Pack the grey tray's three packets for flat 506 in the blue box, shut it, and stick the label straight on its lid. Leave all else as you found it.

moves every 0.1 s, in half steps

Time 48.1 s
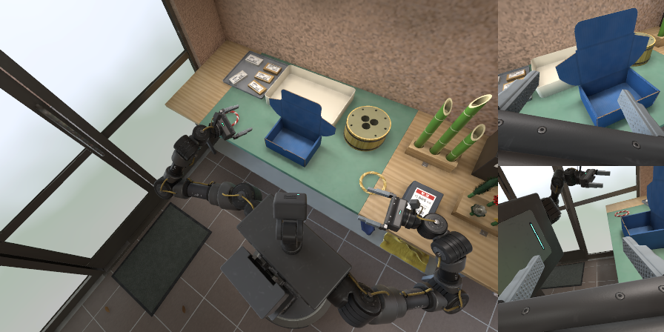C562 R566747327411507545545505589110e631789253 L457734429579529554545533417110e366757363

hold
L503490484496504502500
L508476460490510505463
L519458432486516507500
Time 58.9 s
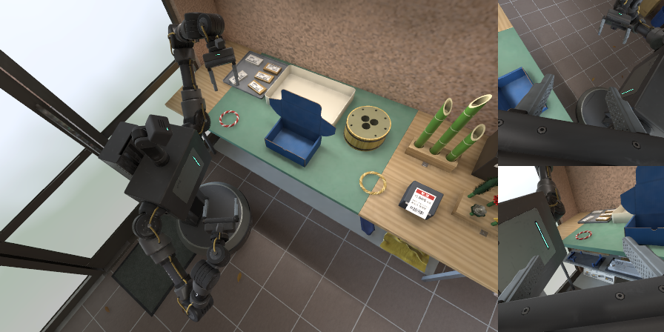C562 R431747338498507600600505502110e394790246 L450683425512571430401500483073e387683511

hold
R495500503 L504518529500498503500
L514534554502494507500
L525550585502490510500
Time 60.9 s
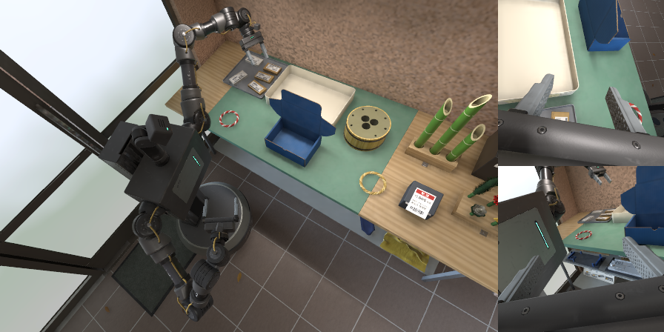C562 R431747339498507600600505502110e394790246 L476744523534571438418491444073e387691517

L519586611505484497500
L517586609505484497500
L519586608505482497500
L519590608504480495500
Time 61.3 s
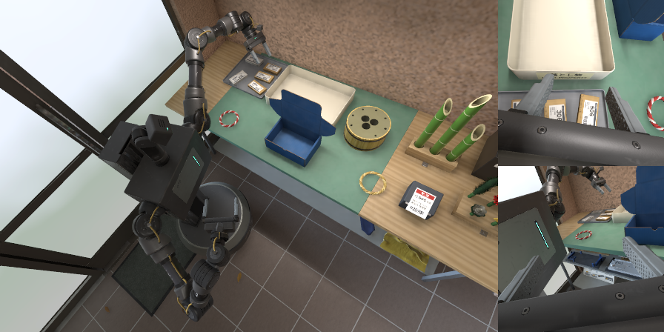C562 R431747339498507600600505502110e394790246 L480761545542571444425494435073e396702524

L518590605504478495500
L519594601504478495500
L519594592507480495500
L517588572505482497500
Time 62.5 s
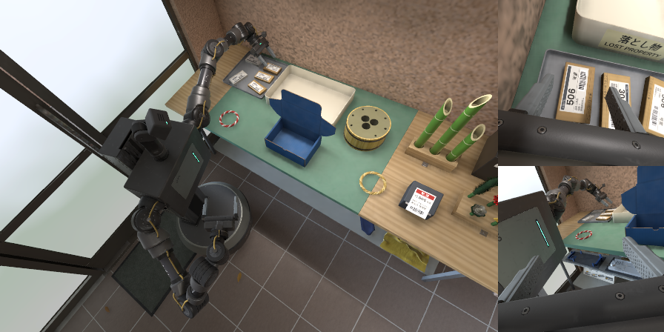C562 R431747340498507600600505502110e391791244 L486790571555571456439499421073e409727531

L515544479501496498500e556562495
L517554480501494498500e558570497
L515554479
L510546479501498498500
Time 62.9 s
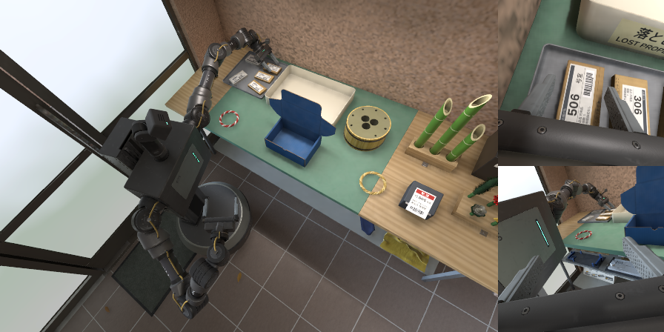C562 R431747339498507600600505502110e390791244 L490799570556571458441499419069e411733532

L504534483
L500522487
L496512489
hold
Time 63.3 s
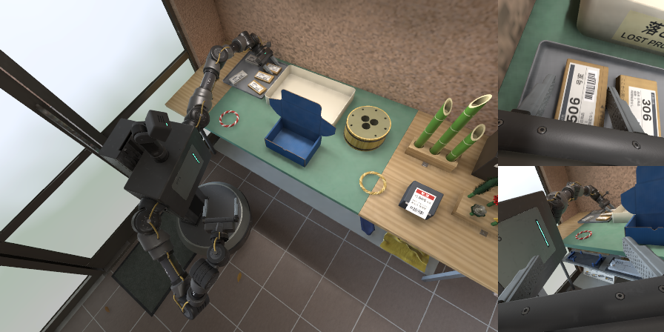C562 R431747339498507600600505502110e391791244 L491804568557571459441500419069e413737532

hold
L494504492500500500496
hold
L492504494498500499496
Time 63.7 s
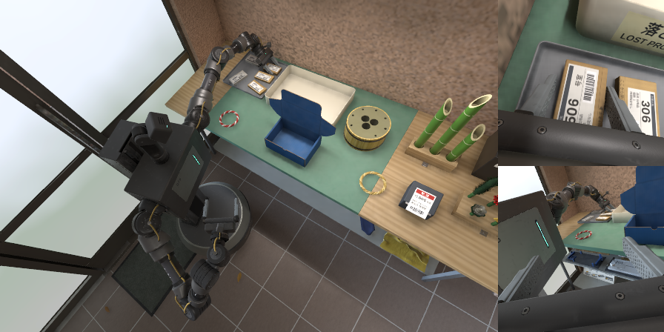C562 R431747338498507600600505502110e392791245 L492804568557571459441500419062e413739532

hold
L493504496500502500496
hold
L490506499500500500496
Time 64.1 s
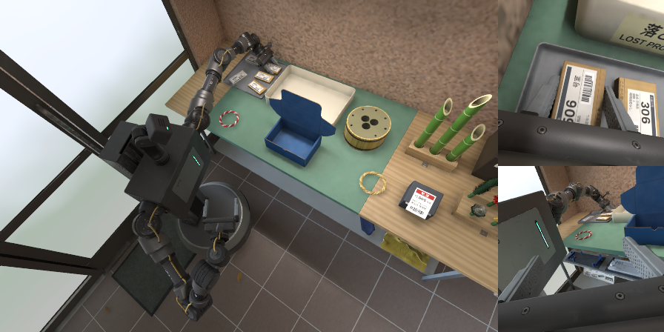C562 R431747338498507600600505502110e394790246 L492804567556571458441500419058e415740532

hold
L490504497500500500496
hold
L491506498501500498506
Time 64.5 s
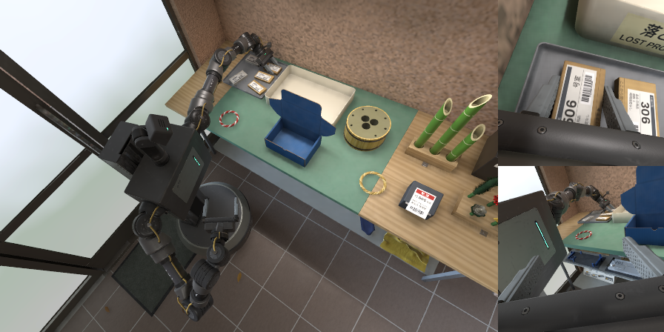C562 R431747339498507600600505502110e394790246 L492804567557571458441499419057e416741531

hold
hold
L490506497500500500500
hold
hold
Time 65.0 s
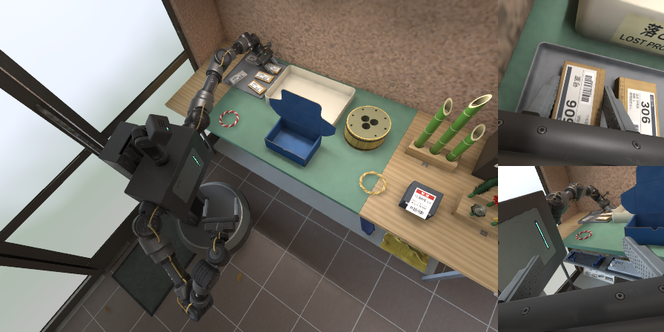C562 R431747339498507600600505502110e394790246 L492804567557571458441500419057e416741531

L491474492
L492442485500502500500
L491406461500506500500
L493388434498510499500
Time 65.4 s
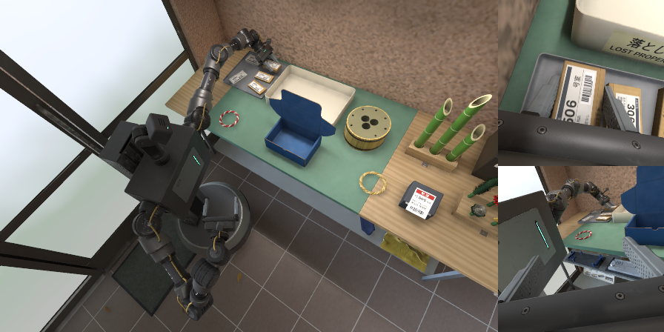C562 R431747340498507600600505502110e394790246 L492795565556571457440499420057e411732532

L497384411498514499500
L497390395500514500500
L498398385500514500500
L499400381500514500500
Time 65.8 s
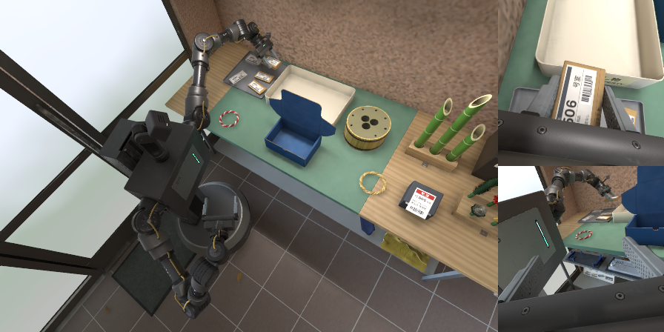C562 R431747340498508600600505502110e392791245 L492774548552571452433498425057e399712528

L497404380499514502500
L499406378499512502500
L496410381499510502500e513470485
L495414383498510499500e516476487
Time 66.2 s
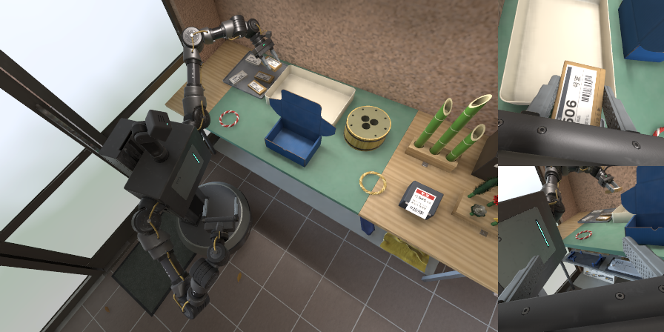C562 R431747339498507600600505502110e391791245 L492756525547571448428497431057e392701523

L494416384498510499500e520476486
L491420387498510499500
L490422392498510499500
L487424395497510497500
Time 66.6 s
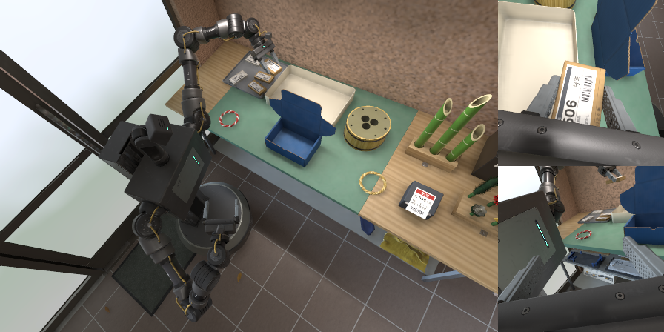C562 R432748337498506600600505502110e393790245 L492739499544572446423498436057e387696520

L486426399497510497500
L488424397497510497500
L490422389500510497500
L491424384500510497500
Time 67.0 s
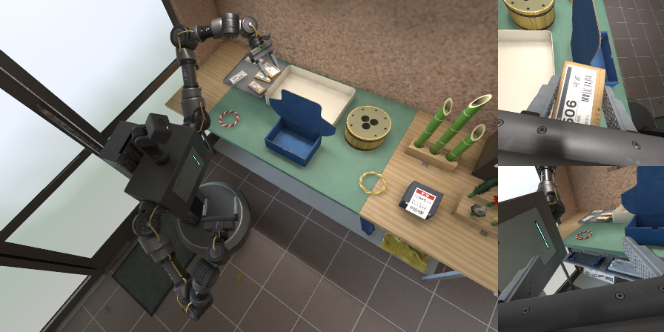C562 R431747340498507600600505502110e394790246 L491726482541571442420498440057e387691517

L490430394501508498500
L491446418501506498500
L491468455500504497500
L493488489
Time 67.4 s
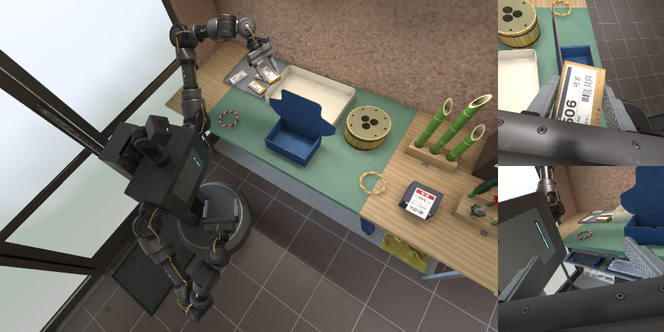C562 R431747338498507600600505502110e394790246 L490714462539571442417500445057e389686514

hold
hold
hold
B501500497
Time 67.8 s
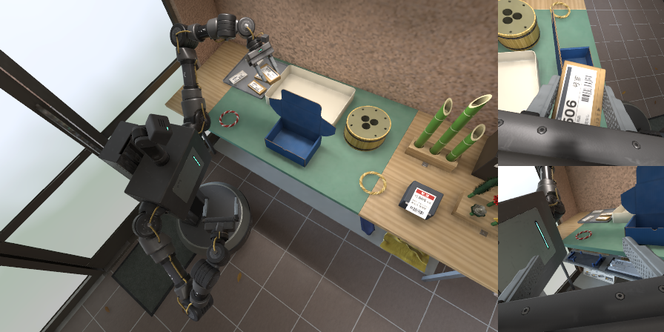C562 R431747339498507600600505502110e394790246 L490713462539570441416500445057e389687514

B504500490
B509500480
B514500469
L500500494 B519499458
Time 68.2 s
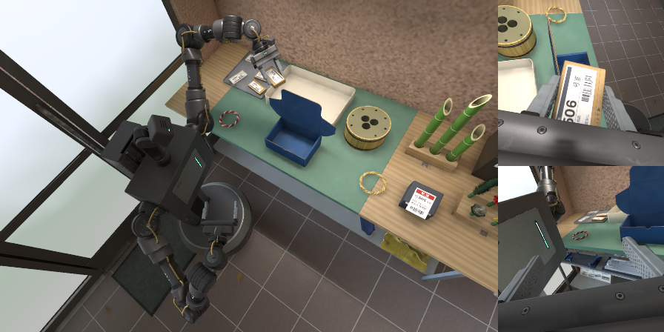C562 R432747334503507600600505496110e390790243 L497713454536570438414500450057e400686510

R498502490 L499500489 B522499449
B526498442
B529498437
B531498431
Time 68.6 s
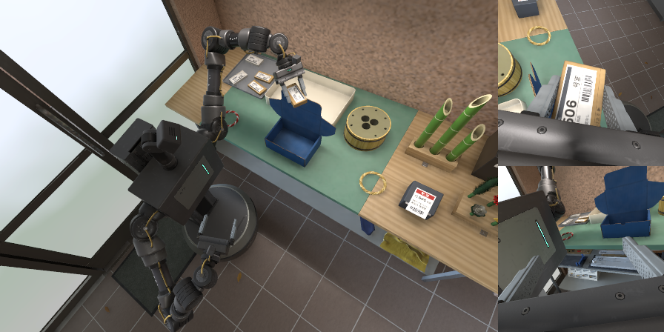C562 R432747320518508598598505481110e373790234 L515713428526570434407500463057e432685495

L495498490500502500500 B533497428
L494498495 B534497424
B535497423
B535497423
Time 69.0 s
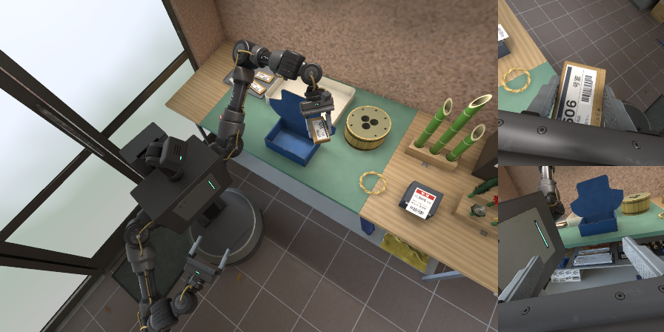C562 R425747293543507590590504456110e352790227 L533712376508570429401501489057e471685466

R512502502 B534497426
B533497428
B531497433
B530497436
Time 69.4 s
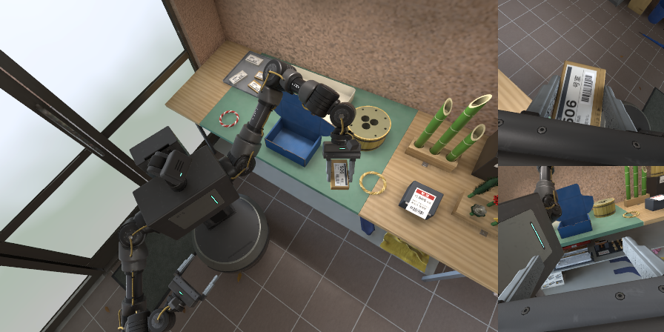C562 R418747273562507578578505437110e331790225 L542714330491570429401500512057e502684428

B526498445
B521498453
R501498508 B517498461
R502498504 L500498506 B513499469
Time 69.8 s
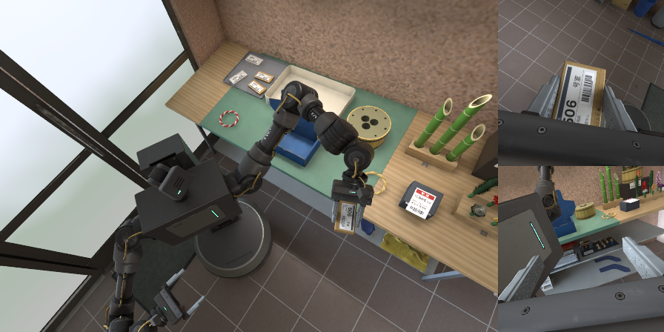C562 R409747261573507568568505426110e316790226 L541713298481570431404500526057e516684401

B509499481
L499498504 B504499491
R500498506 L499498510 B504499502
L501498508500498500500 B509499515
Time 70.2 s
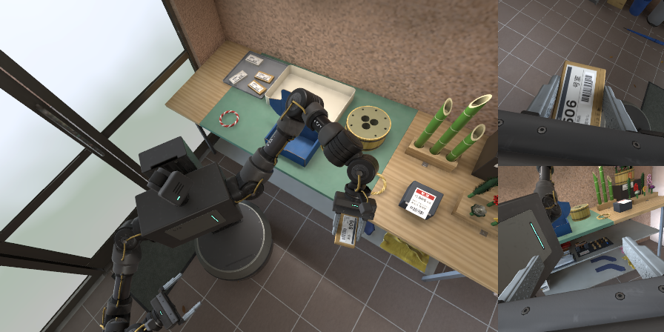C562 R408747257575507566565505425110e314790225 L540713291479570432404500529057e518684396

B518499532
L502504494 B526500549
R504502495 L504504495 B532501565
L505502504 B537502576
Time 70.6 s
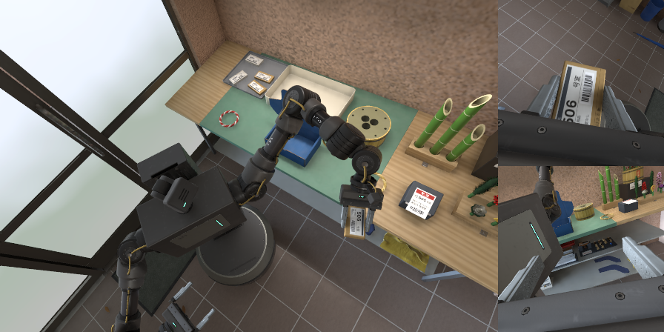C562 R422747251568507573573505432110e332790208 L549713299487571430402500518057e516684399

B541503584
L495508472 B542503584
R492510469 B541503578
B537503573
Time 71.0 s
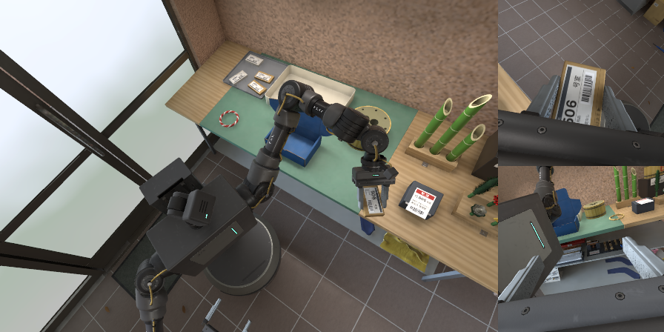C562 R450749239550505586586506450110e371790182 L564713314503572430400500496057e509684409

B531503564
L517512530 B524502551
B517502535
L490492478 B510502518
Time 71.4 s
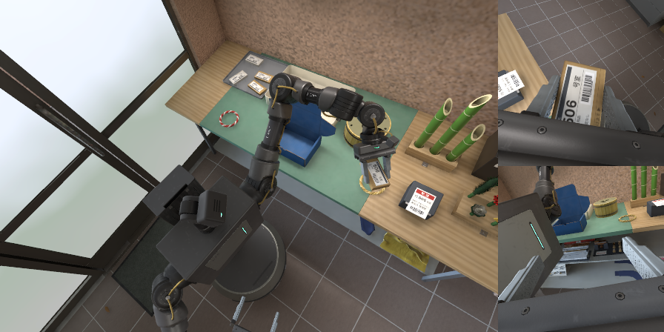C562 R471747244536508593593505464110e402790171 L572715336513570430402499481057e502685417

B503501507
R490496502 L493494502 B500501508
B500501519
R506500502 B500501530
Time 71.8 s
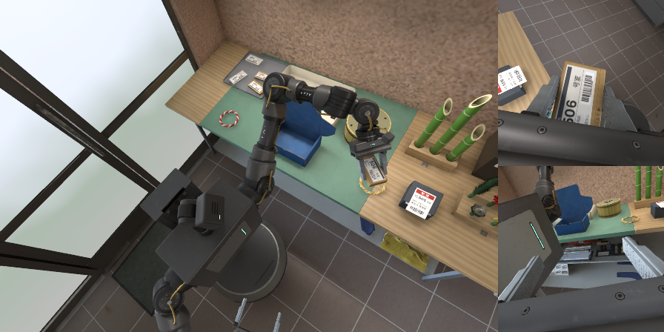C562 R471747244533507594594505466110e407790169 L570713338516571431403500478057e499684419

L498500499 B500501539
B500501548
R497500503 L496498505 B500501557
B500501563
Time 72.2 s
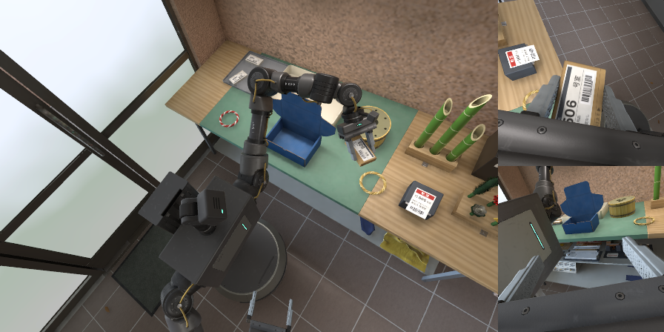C562 R482747253519507598598505481110e428790170 L564713361526571434407500463057e483684430

B500501569
B500501573
L497498500 B500501577
R500498500 B500501580
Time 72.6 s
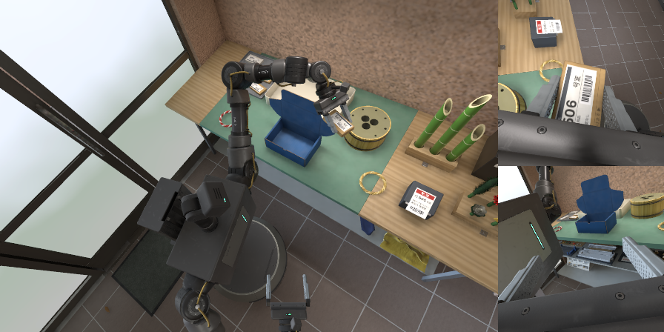C562 R494747269497507600600505503110e459790176 L550713393540571441417500444057e455684442

B500501580
B500501580
B500501577
B500501574
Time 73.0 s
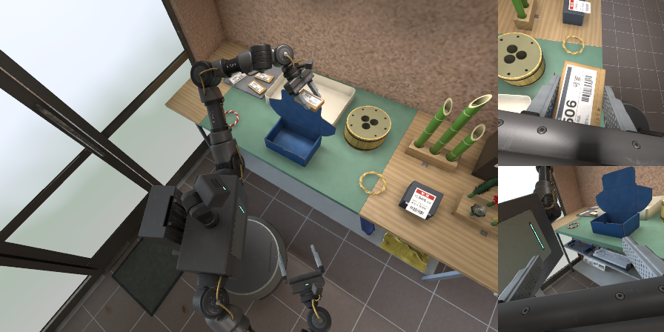C562 R501747287475507597597505524110e491790191 L530713421551570451431500427057e424684448

B500501570
B500501563
B500501556
B499501550
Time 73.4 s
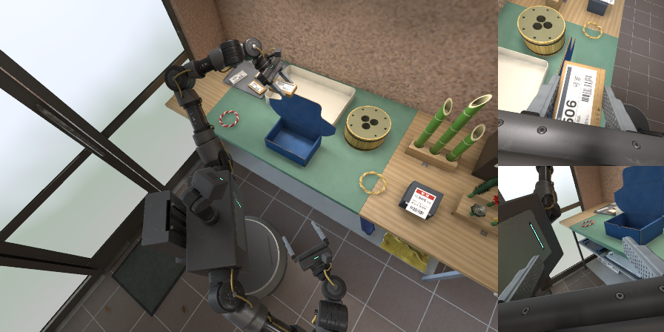C562 R505747305456507590590505544110e514790208 L506713442560570463447500415057e397684447

B499501541
R498500499 L500498497 B500501531
R500500497 L503498497 B500501522
B500501511
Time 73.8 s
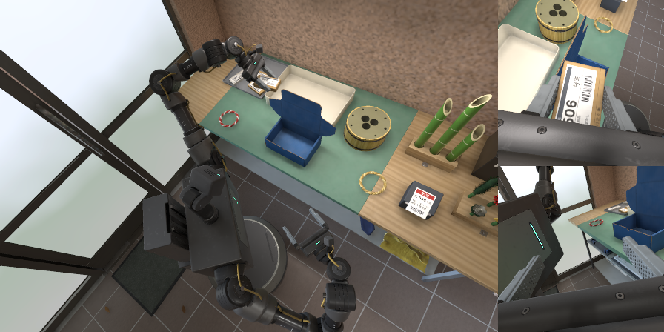C562 R505747316446507584584505554110e524790219 L490713452565570470458500409057e384684444

R501500496 L503500497
hold
L501500498
hold
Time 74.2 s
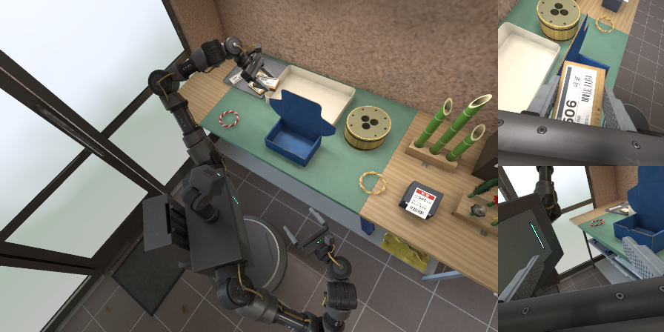C562 R505747316445507583584505555110e525790219 L490713452565571471459500409057e383684444

hold
hold
L502528488494500492500 B500500500
L507560477489498485500
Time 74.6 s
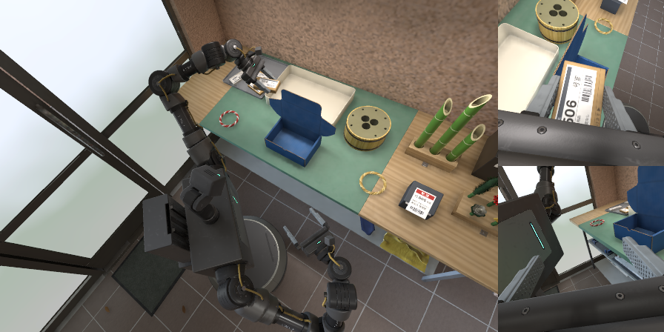C562 R506747316445507583584505555110e525790219 L490717450567568469459499409057e382686445

L514594468487498478500
L520612462485500477500
L529624454487502481500
L537622453492504488500
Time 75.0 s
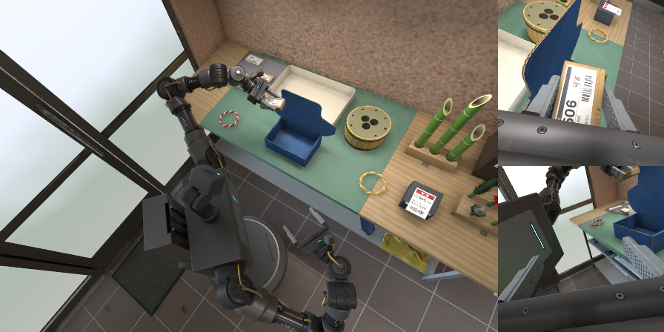C562 R505747316445507583584505555110e525790219 L495739442575555464459496409057e377710459

L550618451497506492500
L559614453497506495500
L562602458500506503500
L557586464505506510500
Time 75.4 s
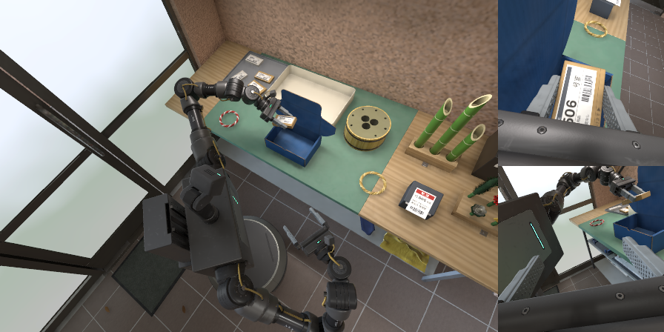C562 R505747316445507583584505555110e525790219 L507761433574553459454496411057e389725469

L540560474508504509500e582578533
L522536487508500509500e551540517
L512524495509500511500e530456499
L514526493510500513500e536402486
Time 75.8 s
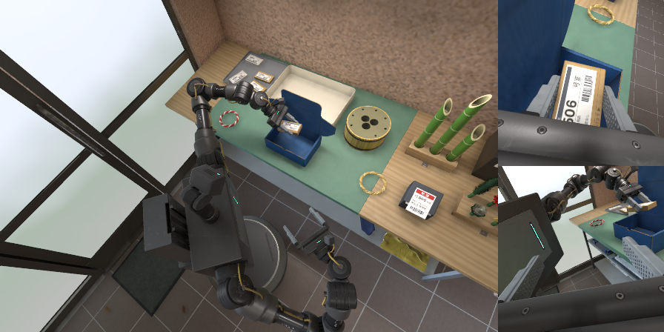C562 R505747316445507583584505555110e525790219 L512770431570561462454498411057e401732473

L519540487513502516500
L522552487514502517500
L514540493510502513500
L504516498505500507500
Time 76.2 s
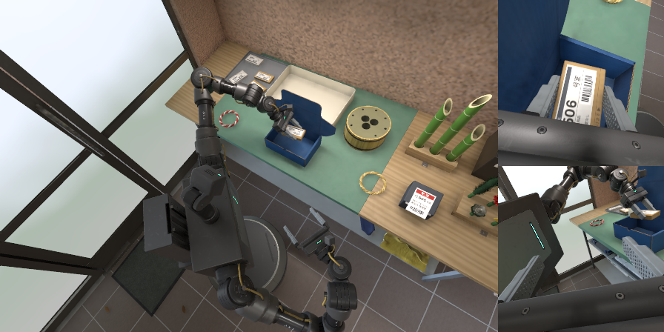C562 R506747316445507583584505555110e525790219 L515778429563570466453500412057e412714470

hold
hold
hold
L501520498
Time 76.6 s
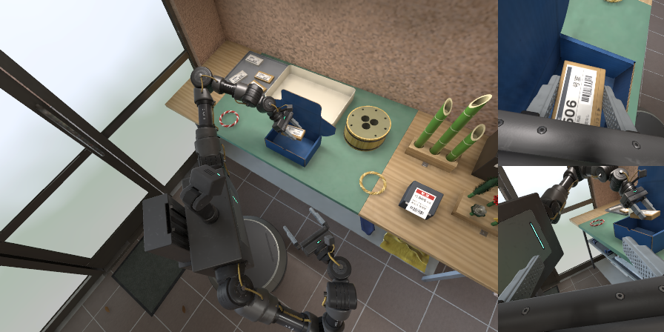C562 R505747316445507583584505555110e525790219 L515778429563571467453500412057e413713469

L500540497
L500564497
L501576498
L500582500
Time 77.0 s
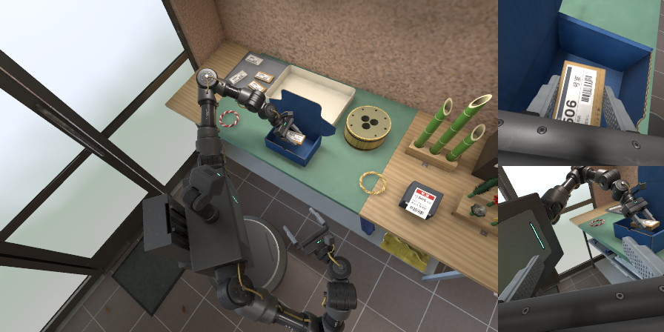C562 R505747316445507583584505555110e525790219 L515791428562571467453500412057e416718471

L500578500
L498562499
L498542499
L500522500
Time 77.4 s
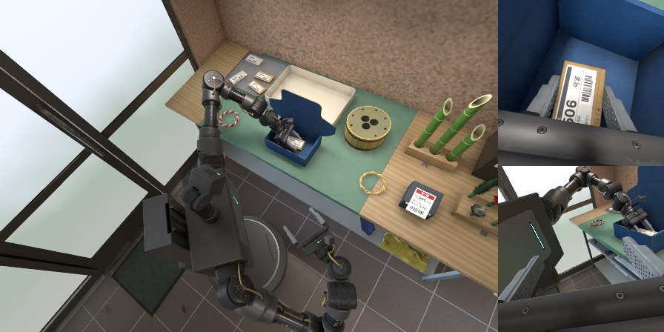C562 R505747316445507583584505555110e525790219 L515803428562571467453500412057e420723473

L500512500500500500516
hold
hold
L498500499
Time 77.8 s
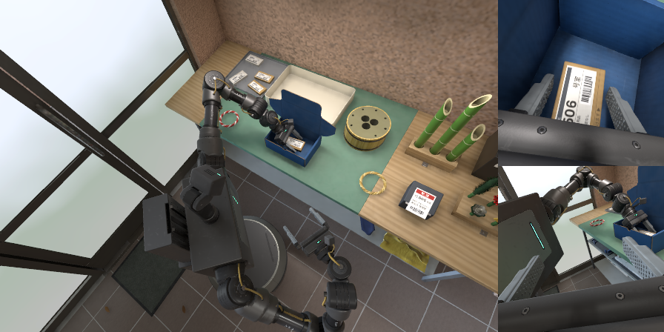C562 R505747316445507583584505555110e525790219 L515804428562571467453500412073e421724473

hold
hold
hold
L493470505
L485438508500498500500
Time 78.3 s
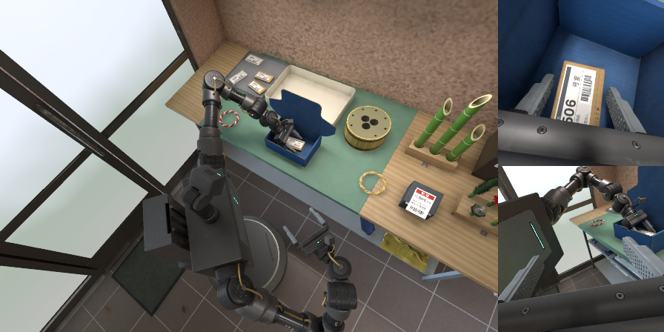C562 R505747316445507583584505555110e525790219 L515804428562571467453500412073e420723473

L473414514499494502500
L459412520499490504500
L454424526500488506500
L450442528500486506500e435500490
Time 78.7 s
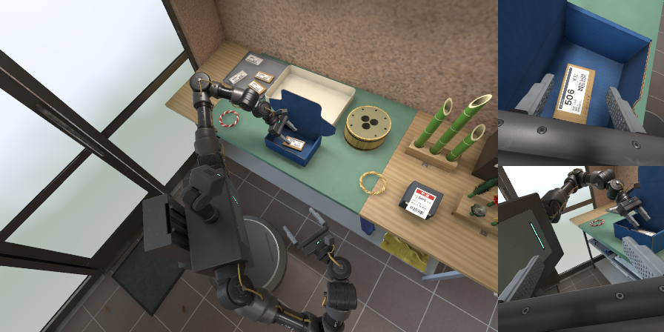C562 R505747316445507583584505555110e525790219 L508786432563572470458499409073e405724472

L444456531500484506500e434470478
L438464539499482507500e425446468
L421470553499476507500e410432452
L403474570501470508500
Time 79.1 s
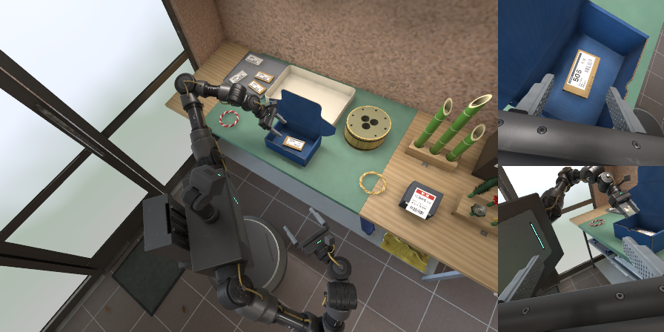C562 R506747316445507583584505555110e525790219 L495778440563574478470497405073e390715466

L396478585501468508500
L397484596501468508500
L409490607500470506500
L417494616502472504500
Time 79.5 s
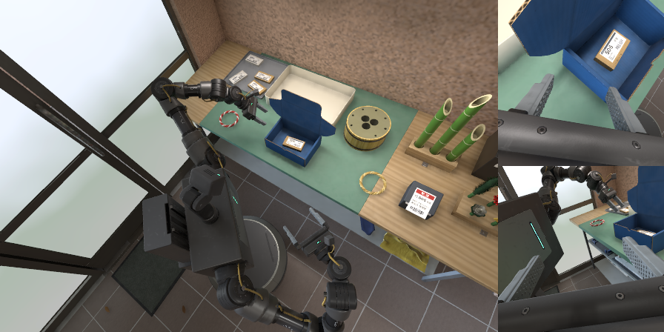C562 R505747316445507583584505555110e524790219 L475774459563577492492496400073e370706452

L426498621502476501500
L432500626503478500500
L438504628501480498500
L442506629503480497500
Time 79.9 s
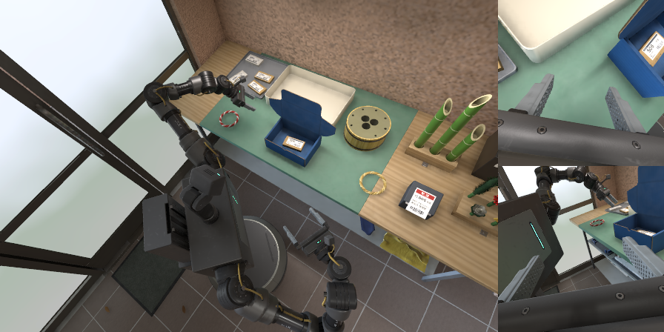C562 R505747316445507583584505555110e525789219 L460774483564577503508497400073e363706447

L444512631504478498500
L445514629504478498500
L445518629504476498500
L447520631503474497500
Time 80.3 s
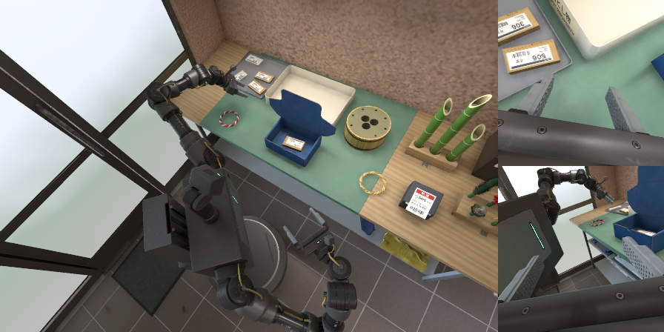C562 R505747316445507583584505555110e525789219 L449777509564576514523498403073e364709450

L448524632504472495500
L448526632505470497500
L452530630505470497500
L456534626505470497500
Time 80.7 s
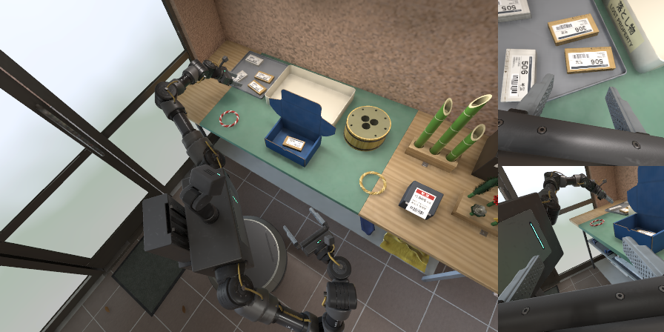C562 R505747316445507583584505555110e525789219 L439781533562574526539499408073e369716457

L468540609503474497500
L477540588503478497500
L488526551
L497510519503494500500
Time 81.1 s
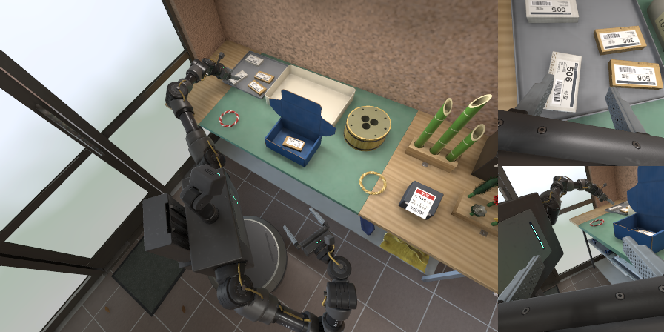C562 R505747316445507583584505555110e525789219 L431789554559572537554500416073e376725464

hold
L504498498
hold
L502508507500498500500
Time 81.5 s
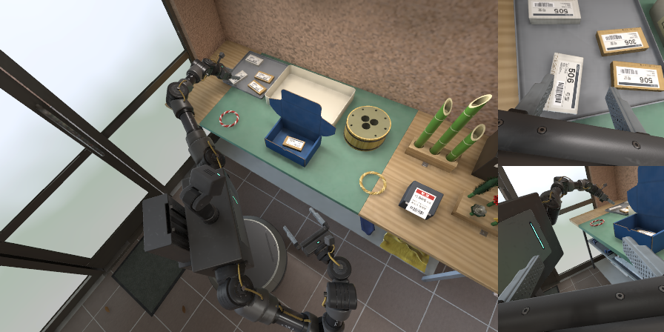C562 R505747316445507583584505555110e525789219 L432789554558572538555500416073e377725464

L499518517500496500500
L497532529501494498500
L499544536501492498500
L503550534501492498500
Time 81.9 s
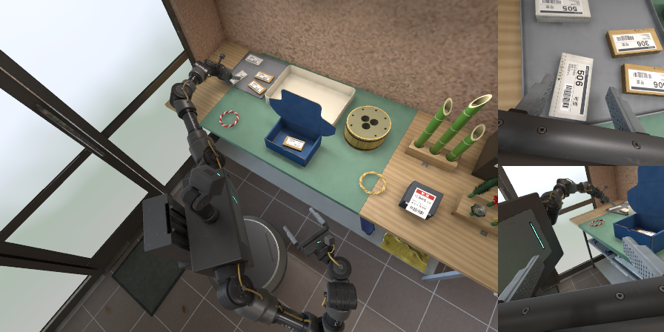C562 R505747316445507583584505555110e525789219 L431793558558571540557500418073e380730466

L509546523
L511538512
L509526505
L505516504
